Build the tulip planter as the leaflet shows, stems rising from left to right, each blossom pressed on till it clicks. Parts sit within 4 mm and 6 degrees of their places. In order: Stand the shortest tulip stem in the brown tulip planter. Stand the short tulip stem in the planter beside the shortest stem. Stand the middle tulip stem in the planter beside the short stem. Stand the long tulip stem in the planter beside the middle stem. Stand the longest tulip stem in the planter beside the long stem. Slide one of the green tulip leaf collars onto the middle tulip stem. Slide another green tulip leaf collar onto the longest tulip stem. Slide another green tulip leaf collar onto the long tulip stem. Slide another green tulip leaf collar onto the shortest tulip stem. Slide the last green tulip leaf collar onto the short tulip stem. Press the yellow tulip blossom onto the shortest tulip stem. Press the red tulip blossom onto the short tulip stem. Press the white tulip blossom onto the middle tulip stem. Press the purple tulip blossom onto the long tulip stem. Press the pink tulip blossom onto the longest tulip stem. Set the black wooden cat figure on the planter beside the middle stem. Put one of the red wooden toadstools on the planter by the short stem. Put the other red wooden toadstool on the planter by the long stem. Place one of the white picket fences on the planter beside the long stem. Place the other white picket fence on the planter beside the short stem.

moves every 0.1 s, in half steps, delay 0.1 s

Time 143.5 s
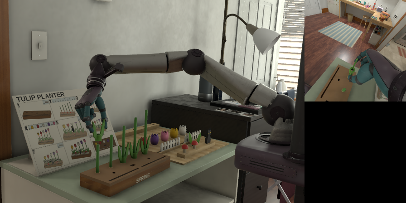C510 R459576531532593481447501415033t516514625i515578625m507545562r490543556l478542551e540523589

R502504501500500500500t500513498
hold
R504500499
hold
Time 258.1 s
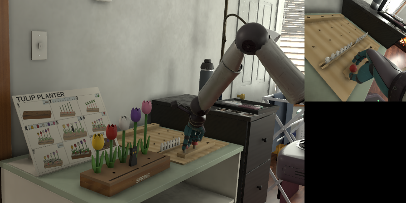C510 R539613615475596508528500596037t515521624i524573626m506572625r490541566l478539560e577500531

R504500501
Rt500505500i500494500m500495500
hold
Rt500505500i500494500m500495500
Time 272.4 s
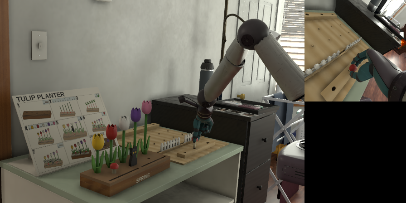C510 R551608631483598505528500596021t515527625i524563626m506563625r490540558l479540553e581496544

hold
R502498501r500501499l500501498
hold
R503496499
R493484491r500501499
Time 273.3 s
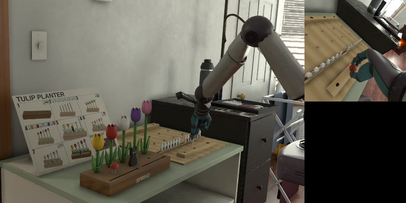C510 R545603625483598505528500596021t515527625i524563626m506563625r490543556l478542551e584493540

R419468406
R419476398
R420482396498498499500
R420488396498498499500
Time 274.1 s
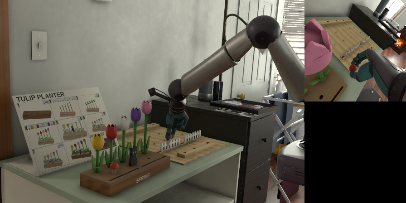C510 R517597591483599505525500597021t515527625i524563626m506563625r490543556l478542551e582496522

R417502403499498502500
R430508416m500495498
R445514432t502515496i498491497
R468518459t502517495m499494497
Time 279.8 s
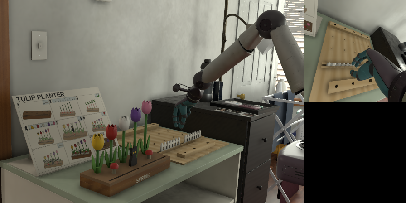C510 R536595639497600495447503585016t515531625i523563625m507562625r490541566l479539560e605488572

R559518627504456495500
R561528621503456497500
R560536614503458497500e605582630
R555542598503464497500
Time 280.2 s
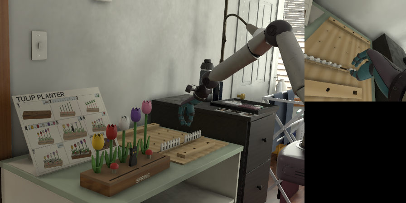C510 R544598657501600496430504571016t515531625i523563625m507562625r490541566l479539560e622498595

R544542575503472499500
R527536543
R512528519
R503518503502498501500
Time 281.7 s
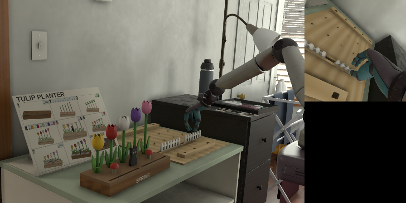C510 R551607669503600498420503559016t515531625i523563625m507562625r490541566l479539560e630509606

R501502498
R501512498
R503526499
R503534499
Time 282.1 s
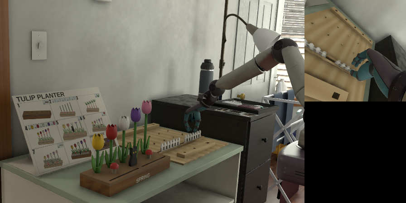C510 R551610669503600498420504559016t515531625i523563625m507562625r490541566l479539560e630510607

R503534499
R501524498
hold
hold
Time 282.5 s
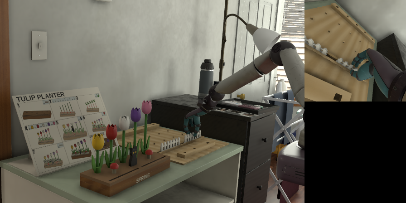C510 R551614669503600498420503559016t515531625i523563625m507562625r490541566l479539560e629512608

hold
Rt500506500i500495500m500495500
hold
Rt500506500i500494500m500495500
Rt500505500i500494500m500495500
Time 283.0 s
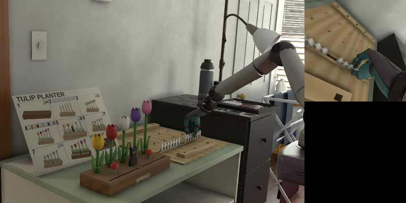C510 R551614669503600498420503559006t515537625i523558626m507557625r490541566l479539560e629512608

Rt500505500i500494500m500495500
Rt500501500m499494500
Rt500507497i499497498m499498498r500500499l500500499
Rt501515494i499495497m499496496r500500497l500500497
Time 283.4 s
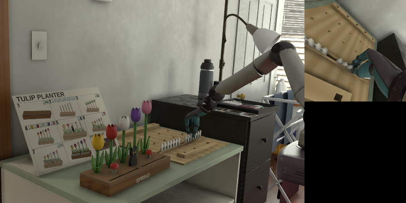C510 R551614669503600498420503559002t515537626i524554626m506554626r490541566l479539560e629512608

R501498498t502521492i498493497m499494496l501500497
R501490498t502518493i498492497r500500497
R501484498t502516494r500500497l501501498
R501478498i498491496m500492496l500500498
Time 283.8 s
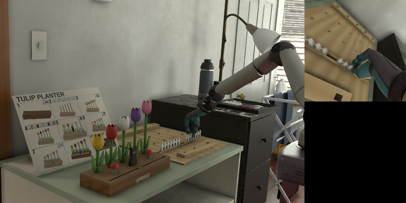C510 R551613669503600498420503559000t515540624i523555626m505555625r490540562l479539556e629511608

R501476498r500500497l500500498
R501482498l500500498
R501488498r500500497l500501498
hold
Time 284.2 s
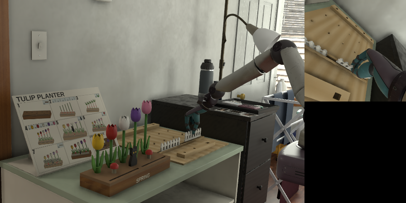C510 R551611669503600498420503559000t515540624i523554625m506555625r491540559l479540553e629510607

Rr499501498l500501498
hold
hold
R501478490r500501499l500501499
R500458475
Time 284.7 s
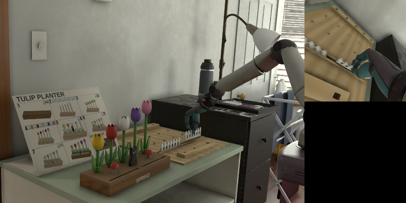C510 R551610669503600498420503559000t515540624i523554625m506555625r490541557l478541552e629510607

R498444440498500499500
R494446402r500501499
R484456376498498499500
R474468364498498499500
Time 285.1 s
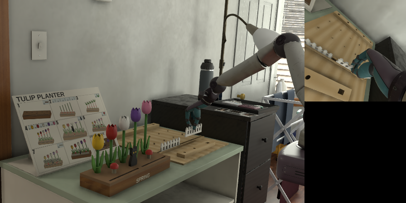C510 R550602659503600497420504559000t515540624i523554625m506555625r490542556l478542551e629498598

R466478361496498501500
R462484360
R460486361
R457488362498498499500
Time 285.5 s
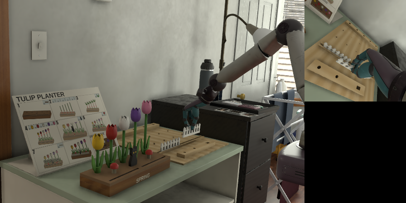C510 R544598635502600496419504558000t515540624i523554625m506555625r490543556l478542551e623488584

R455490363496498499500
R455490363
R450492364
R448492365497498501500
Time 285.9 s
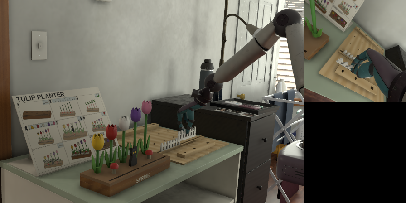C510 R536597612503600494419506558000t515540624i523554625m506555625r490543556l478542551e614483569

R443492368496498501500
R439494371
R430496374e452500426
R422498377498500499500
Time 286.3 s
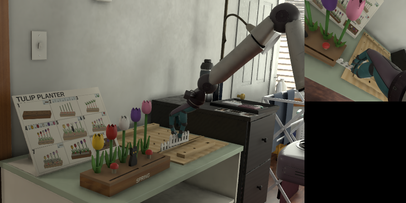C510 R526596590503600492418507557000t515540624i523554625m506555625r490543556l478542551e607481555

R413500385497500501500
R412504395497498501500
R421514411
R435520431
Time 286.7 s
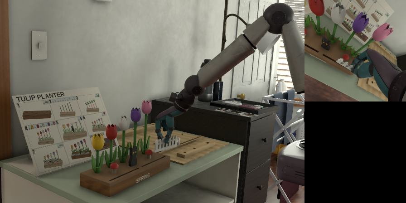C510 R512596571503600491418507557000t515540624i523554625m506555625r490543556l478542551e597484545

R462524457
R481522481
R498518495
R502510501
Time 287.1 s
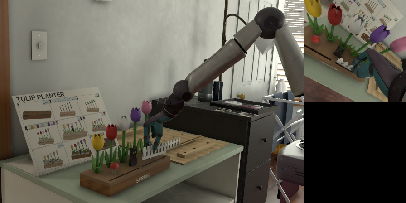C510 R505601564503600491418507556000t515540624i523554625m506555625r490543556l478542551e591487542

hold
R503502499
hold
hold
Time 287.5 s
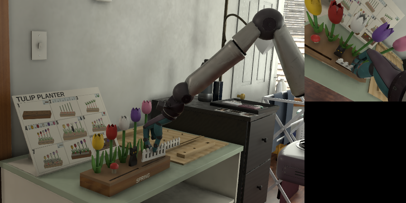C510 R505602563503600491418507556000t515540624i523554625m506555625r490543556l478542551e591488541

R502498501
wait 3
R503498503
hold
hold
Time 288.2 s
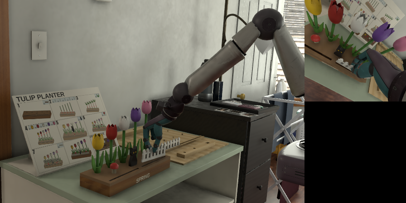C510 R505602564503600491418507556000t515540624i523554625m506555625r490543556l478542551e591488542

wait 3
R504502501
R502506501
R502508501
R503506499
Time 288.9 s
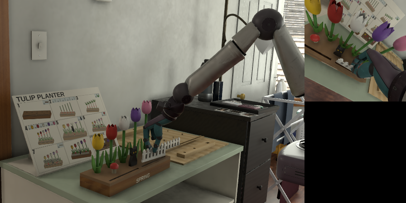C510 R505603564503600491418507556000t515540624i523554625m506555625r490543556l478542551e590488542

R503506499
R504504499
R504504501
hold
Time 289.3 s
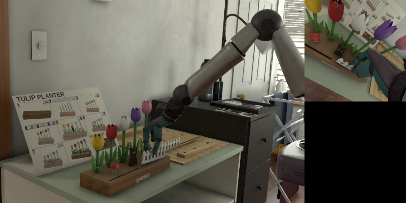C510 R505604564503600491418507556000t515540624i523554625m506555625r490543556l478542551e590489541

hold
R502498501
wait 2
R504500501
hold
R503500503
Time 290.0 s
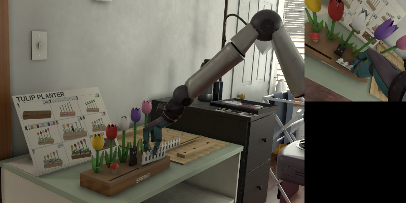C510 R505604564503600491418507556000t515540624i523554625m506555625r490543556l478542551e590489541

R503500503501500498500t501515494m499491495
R503500503503500497500
R503502499506500496500
R501506498508502494500
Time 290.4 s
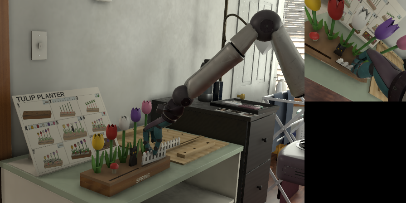C510 R505604564504600492418508556000t515540624i523554625m506554625r490543556l478542551e589489541

R499510496511500493500
R499512497
R501512498
R502510501
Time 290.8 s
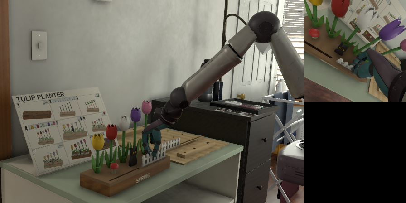C510 R504606564507600497418508557000t515540624i523554625m505554625r490543556l478542551e587491537

R504506501
hold
hold
hold
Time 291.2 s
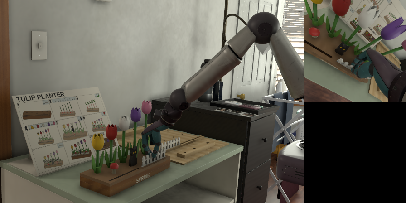C510 R504607564507600497418507556000t515540624i523554625m506554624r490543556l478542551e586491536

R503502499t501512496i499494498m500494498
Rt500504499i500498499m500498499
Rt500499500i500501500m500501500
Rt500497500i500503500m500503500
Rt500496500i500504500m500504500
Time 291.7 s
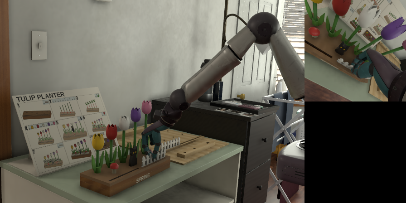C510 R504607563507600497418507557002t515538625i523555625m506555625r490543556l478542551e586491536

hold
Rm500503500
hold
R503496503m499503500
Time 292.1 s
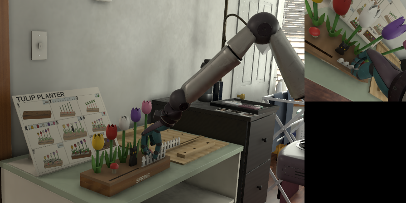C510 R504608563507600497418508557009t514535625i524559625m506558624r490543556l478542551e586491536

R509480510
R519464524t500497500i500503500m499505501r500499502l500499501
R540452550500502500500m500506501r500499504l500498504
R558450576499502502500m501506501l501497504
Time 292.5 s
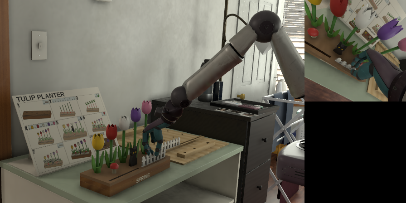C510 R508602568507600497418507557015t514532625i524561625m505563625r490541559l478540553e590488539

R567456598m501501501r500499506l501499505
R569464611i500501500m501498500
R560474620501502503500r500499505l500500503
R548482629r500500502
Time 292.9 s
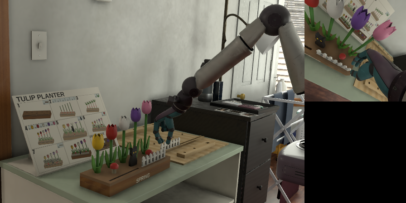C510 R518596587506600497419506558016t514532624i524562625m506563625r490540565l479539558e600483549

R536490633r500500502l500500502
R526496636
R521504639499502502500
R519510638
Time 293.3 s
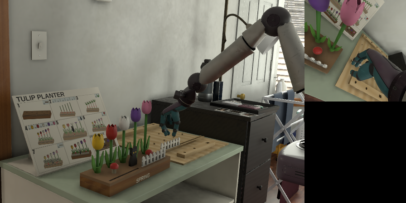C510 R522596607505600497419506558016t514532624i524562625m506562625r490540566l478539559e604485565

R520520636501502504500
R520530630
R519538610501502504500
R515542586501502503500
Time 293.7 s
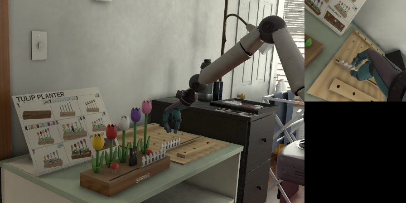C510 R525602631504600497419505559016t514532624i524562625m506562625r490540566l478539559e606492581

R509538552
R504530525
R502520507
R500512500
